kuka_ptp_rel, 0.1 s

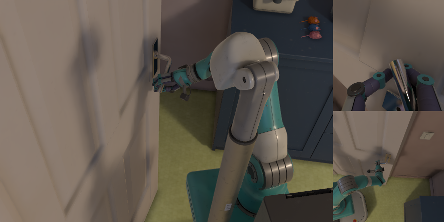R joints -10 30 114 68 57 -158, 452 241 942, 18 79 -58, -4 60 80, 0, tips 0 0 118, 10 9 121, -10 16 122. Torso joints 511. Camera -487 389 1984, 62 -12 -77, -16 -99 3

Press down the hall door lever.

PTP_REL {A1 2.06, A2 -2.74, A3 4.20, A4 0.11, A5 0.30, A6 -1.21}
SET_thumb({thumb_x 0.0, thumb_y -0.4, thumb_z 1.4})
SET_middle({middle_x 0.0, middle_y 0.8, middle_z 1.0})
